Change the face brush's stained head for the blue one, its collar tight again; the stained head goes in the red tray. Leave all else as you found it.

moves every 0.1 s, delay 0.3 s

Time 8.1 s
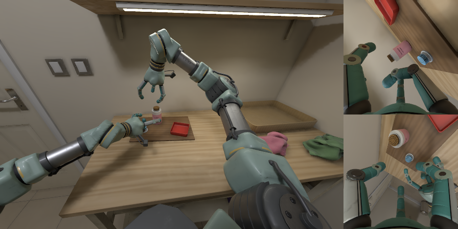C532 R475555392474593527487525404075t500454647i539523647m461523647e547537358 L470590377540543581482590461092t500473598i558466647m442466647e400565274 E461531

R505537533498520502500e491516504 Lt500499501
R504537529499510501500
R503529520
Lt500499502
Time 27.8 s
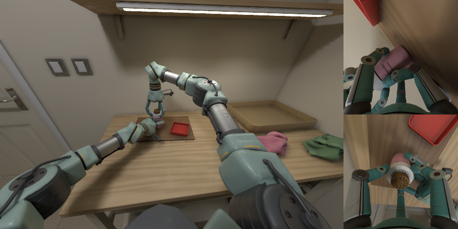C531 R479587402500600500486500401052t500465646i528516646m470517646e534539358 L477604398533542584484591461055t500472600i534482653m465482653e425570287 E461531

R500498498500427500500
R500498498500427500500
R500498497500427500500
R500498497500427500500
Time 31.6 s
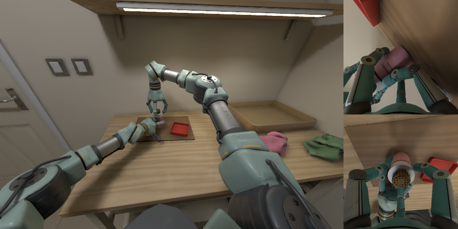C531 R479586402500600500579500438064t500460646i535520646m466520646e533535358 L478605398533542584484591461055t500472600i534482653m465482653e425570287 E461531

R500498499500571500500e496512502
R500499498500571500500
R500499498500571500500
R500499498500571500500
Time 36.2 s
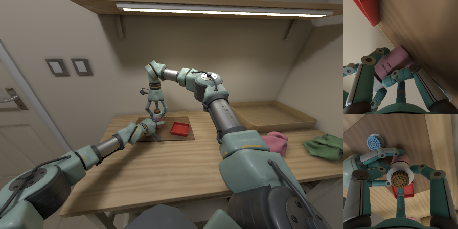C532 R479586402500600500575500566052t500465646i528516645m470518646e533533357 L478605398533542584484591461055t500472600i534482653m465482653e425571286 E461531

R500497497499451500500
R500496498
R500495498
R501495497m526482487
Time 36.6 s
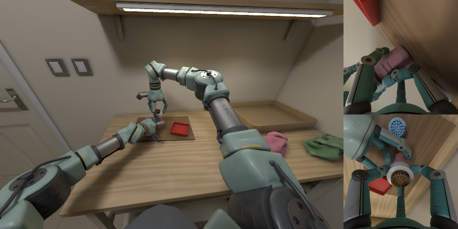C532 R479586402500600500504500600052t500466646i528516645m470518646e533531356 L478605398533542584484591461055t500472600i534482653m465482653e425571286 E461531

hold
hold
hold
hold
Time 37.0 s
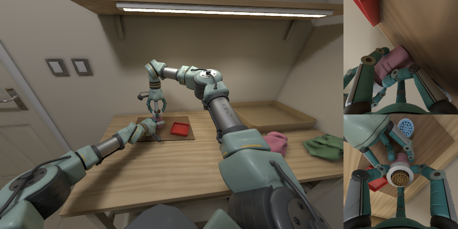C532 R479585402500600500490500599052t500465646i528516645m470518646e533530356 L478605398533542584484591461055t500472600i534482653m465482653e425570286 E461531

R500487498500515500500
R500476498500530500500
R500466499501545500500
R502465500501551499500
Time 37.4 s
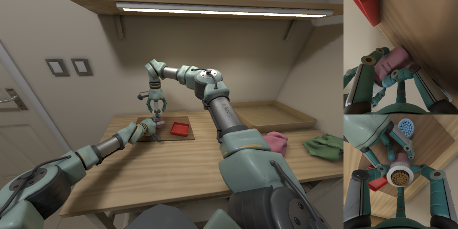C532 R479585402500600500490500600052t500465646i528516645m470518646e533530356 L478605398533542584484591461055t500472600i534482653m465482653e425571286 E461531

R506471503500553499500
R510479506500554500500
R515489510500554500500
R520497513500554500500
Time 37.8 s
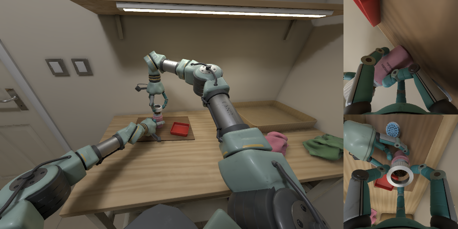C531 R479575402500600500538500592052t500465646i528516645m470517646e531526355 L478605398533542584484591461055t500472600i534482653m465482653e425571287 E461531

R523503515500554500500
R524506516500554500500
R524507516500554500500
R523508516501553499500
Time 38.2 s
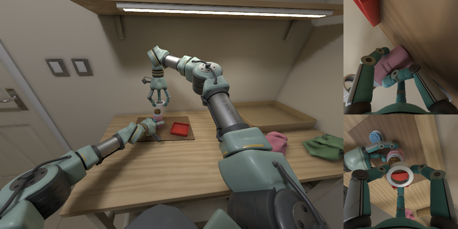C531 R484572406500600500585500553052t500465646i528516645m470517646e530524354 L478605398533542584484591461055t500472600i534482653m465482653e425570287 E461531

R521511514501551499500
R518517512501546499500
R514531509500533500500
R509546505t500522492i476485489m526481487
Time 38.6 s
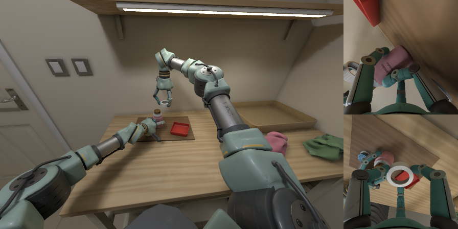C531 R492574412500600500600500494052t500465646i528516645m470517646e532527355 L478605398533542584484591461055t500472600i534482653m465482653e425570287 E461531

R505558501
R502562499e512540509
R500556498
R500547498
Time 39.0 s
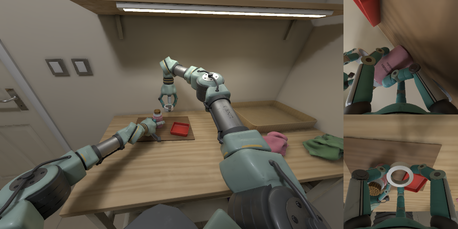C531 R496586416500600500591499459052t500465646i528516645m470517646e535533357 L478605398533542584484591461055t500472600i534482653m465482653e425570287 E461531

R500530498
hold
hold
Ri477485490
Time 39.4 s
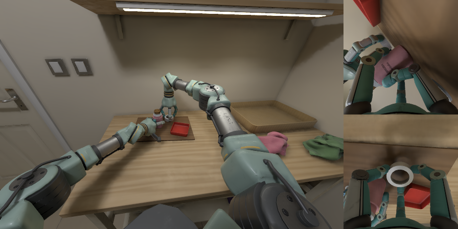C532 R496604415500600500591499459052t500465646i528516645m470517646e540544359 L478605398533542584484591461055t500472600i534482653m465482653e425570286 E461531

hold
hold
Rt500511497i488492496m514490495
Rt500501500i499500500m501500500
Rt500499500i501501500m499501500
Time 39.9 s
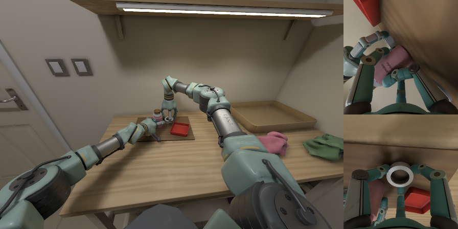C531 R496607415500600500591500459052t500465646i528516646m470517646e540547360 L478605398533542584484591461055t500472600i534482653m465482653e425571287 E461531

Rt500498500i502502500m498501500
Rt500497500i503501500m498501500
Ri502501500
hold
Ri503502500m498501500
R500491498t500499500
R500477498500498500500
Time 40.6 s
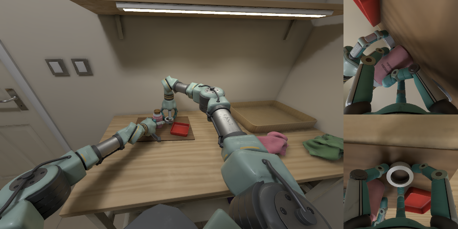C531 R496607415500600500591500459060t500461646i532518646m467519646e540547360 L478605398533542584484591461055t500472600i534482653m465482653e425571286 E461531

R499460497501496500500
R496447495501493500500i501501501
R489442489504492502500
R479444480509491504500
R471449472514490506500
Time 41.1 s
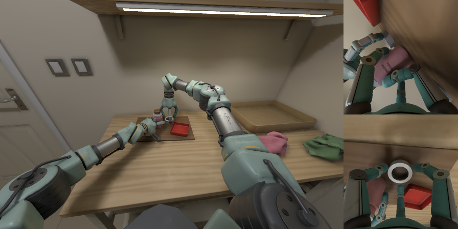C532 R496601415500600500592500461063t500460646i534520646m465520646e540544359 L478605398533542584484591461055t500472600i534482653m465482653e425570286 E461531

R466454467517490507500
R466466468517491506500
R469483471515491505500
R478503479511492503500
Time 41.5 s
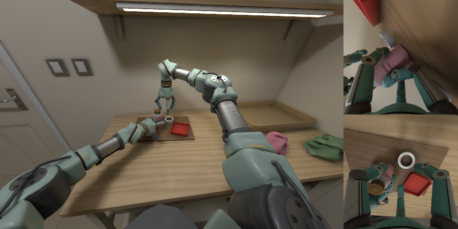C532 R491583411496600508595506470064t500460646i535520647m465520646e543534357 L478605398533542584484591461055t500472600i534482653m465482653e425571286 E461531

R488520488506494501500
R496523494
R499517498500498500500
hold
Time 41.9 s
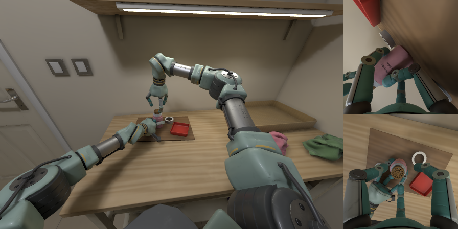C531 R480576402489596525597516483064t500460646i535520647m465520646e549531356 L478605398533542584484591461055t500472600i534482653m465482653e425571287 E461531

hold
hold
hold
Rt500503501i496498500m503498501
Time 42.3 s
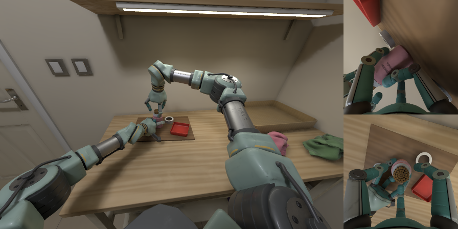C531 R479582401488596527598516486064t500460646i535520647m465520646e550535357 L478605398533542584484591461055t500472600i534482653m465482653e425570287 E461531

Rt500511501i489494500m510494501
Rt500511500i489494500m510494500
Rt500512500i489493500m511494500
Rt500503499i497498499m504498499
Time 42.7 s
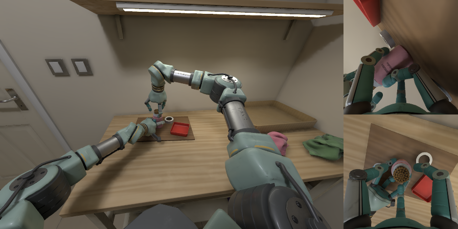C531 R479582401488596526598516486062t500461647i533520647m466519647e550535357 L478605398533542584484591461055t500472600i534482653m465482653e425571287 E461531

Rt500506498i493496497m508496497
Rt500502500i499499500m502499500
Rt500504500i495497499m505497499
Rt500506498i491495497m508495497
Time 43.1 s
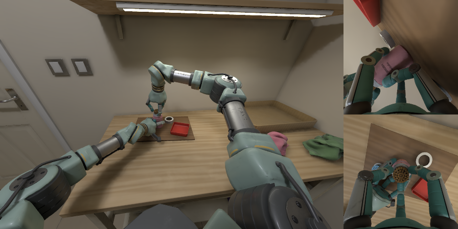C531 R479582401488596526598516486038t500473646i523514647m476514647e550535357 L478605398533542584484591461055t500472600i534482653m465482653e425571287 E461531

Rt500509497i488493495m511493495
R501497498
R507488496m510494496
R516480493
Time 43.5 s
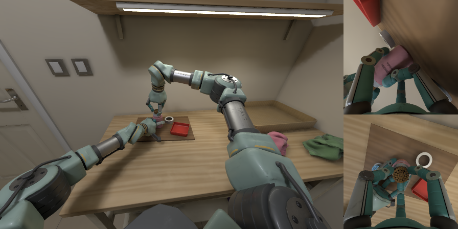C531 R479582401488596526598516486035t500475646i522513646m478513646e550535357 L478605398533542584484591461055t500472600i534482653m465482653e425571287 E461531

R533482488500496500500
R549493483500492500500
R560507480500489500500
R563516479500488500500
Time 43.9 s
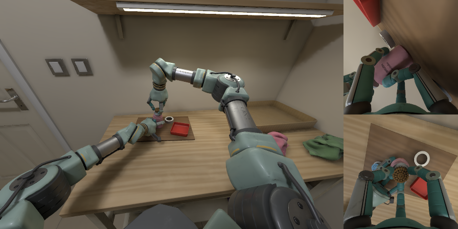C532 R482579400488596526598516486034t500475646i521513646m479512646e552534356 L478605398534542584484591461055t500472600i535482653m465482653e425571286 E461531

R559525479500489500500
R553531481500490500500
R539534485
R524532491
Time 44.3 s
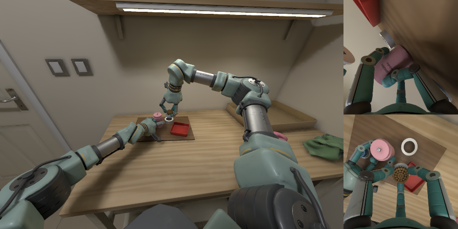C531 R501581394484596525599517498034t500475646i521513646m479512646e570537352 L477605398533542584484591461055t500472600i534482653m465482653e425571287 E461531

R511522495499499499500
hold
hold
R500500498500500500500
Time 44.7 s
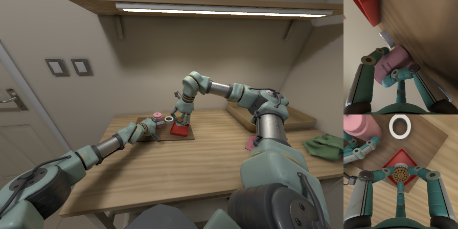C531 R513592390483595524598517505034t500475646i521513646m479512646e586545346 L477605398533542584484591461055t500472600i534482653m465482653e424571287 E461531

R500499498
hold
hold
R499507500
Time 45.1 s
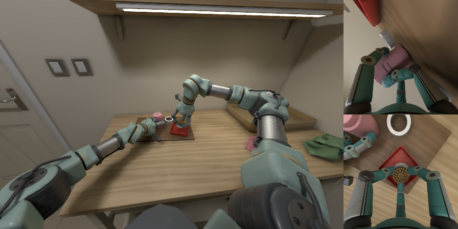C531 R514594390483596523599516506034t500475646i521513646m479512646e587547346 L477605398533542584484591461055t500472600i534482653m465482653e425571287 E461531

R498516500
R497524500
R497524500
R498517499t500508497i490493496m509495497
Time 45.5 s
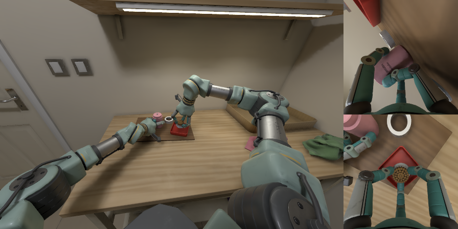C531 R513595390483596523599516506034t500475646i521513646m479512646e587547346 L477605398533542584484591461055t500472600i534482653m465482653e425571287 E461531

hold
hold
hold
R500500499500499500500
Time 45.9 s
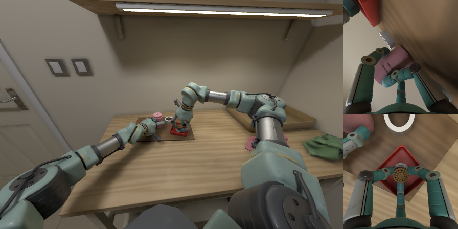C531 R513603390483596523599516505034t500475646i521513646m479512646e586549346 L477605398533542584484591461055t500472600i534482653m465482653e425571287 E461531

hold
hold
hold
Lt500500503i519489500m481489500
Li520488499m480488499
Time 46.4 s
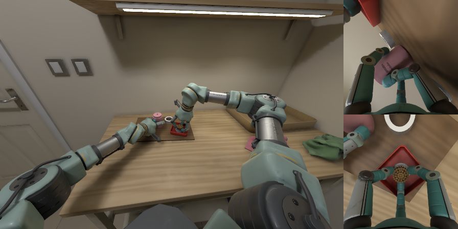C531 R513603390483596523598516506034t500475646i522512646m479512646e586550347 L477605399533542584484591461055t500472600i534482653m465482653e425571287 E461531

Li520488499m480488499
Li512492497m488492497
Li507495496m493495496
Li507495496m493495496
Li505496496m495496496
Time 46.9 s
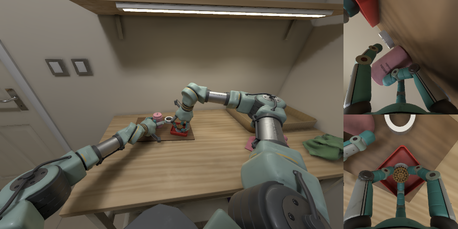C531 R513603390483596523598516506034t500475646i522512646m479512646e586550346 L477605398533542584484591461081t500472603i551472653m448472653e425571287 E461531

Lt500500497i501499497m498498497
Lt500500496i499500498m501500498
Lm502501499
hold
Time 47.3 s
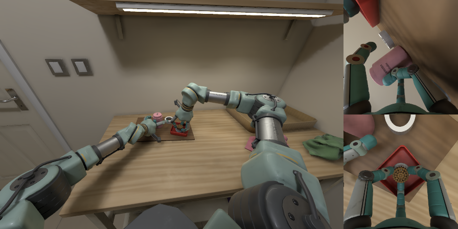C531 R513603390483596523598516506034t500475646i522512646m479512646e586550346 L477605398533543584484591461094t500472603i559466649m440466649e425571287 E461531

hold
Rt500504499i494497498m504497499 L496494484t500500501
R500497498t500501500i499500500m501500500 L491489469
R500485498501499500500t500499500i501501500m499501500 L484477455500503500500
R498469498501497499500t500498500i503501500m498502500 L479469449500505500500t500500502
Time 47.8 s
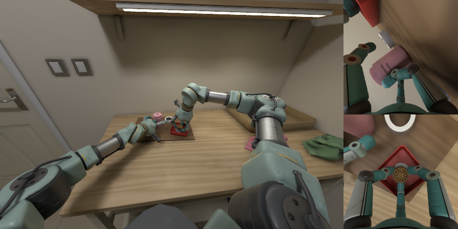C531 R513603390483596523598516506034t500475646i522512646m479512646e586550346 L477605398533543584484591461092t500472599i558467647m442467647e425571287 E461531

R493452499502495499500t500496500i503502500m497502500 L469466450500506500500
R485445499502493498500t500494500i505503500m494503500 L458471453500505500500
R467455498502492498500 L446481460t500501498
R450471498502491497500 L440490466t500501497
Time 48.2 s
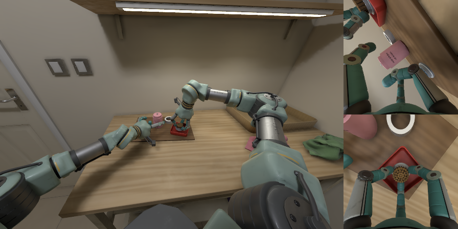C532 R512598390483596523598516508038t500473647i524513647m478513646e586549346 L472598385536542583483591461092t500472601i558467647m442467647e411569281 E461531

R437485498502492497500 L443496473t500501497
R432491499502492497500 L452499479500501499500
R431492498502492498500m499500500 L470498486
R432492498502492498500
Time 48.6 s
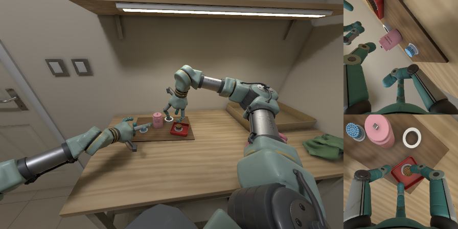C531 R501584390483596524598513517049t500467647i528516647m472516646e578541350 L455593372538543582482590462091t500473599i558467647m442467647e393562269 E461531

R433492498502491498500
R434495498502491498500 Lt500500501
R444510498502491498500
R457527498502493498500 Lt500499502
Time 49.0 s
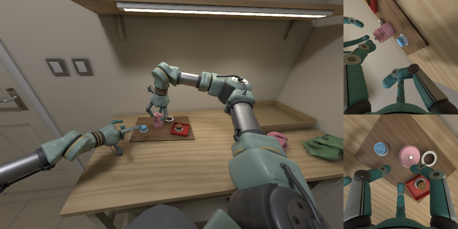C531 R479582390484596524596510527050t500467647i528516647m472516646e558536356 L445593368539542582482591462091t500473598i558467647m442467647e385559261 E461531

R476538498502494499500
R490538498501496499500 Lt500499502
R498525498
R500512498 Lt500501498
